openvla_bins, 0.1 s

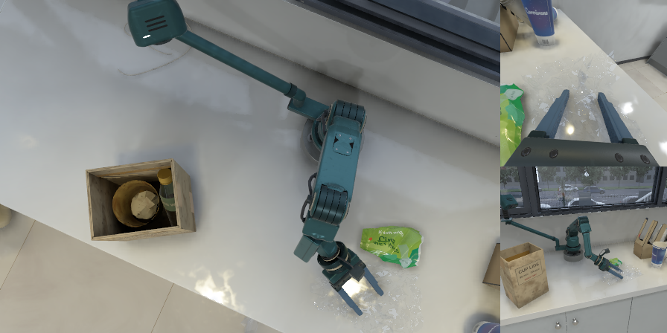R 273 311 1135, 57 71 41, -75 66 -10, 56. Camera 1187, -1 -16 -99

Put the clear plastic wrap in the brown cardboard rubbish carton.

127 127 128 128 129 128 153
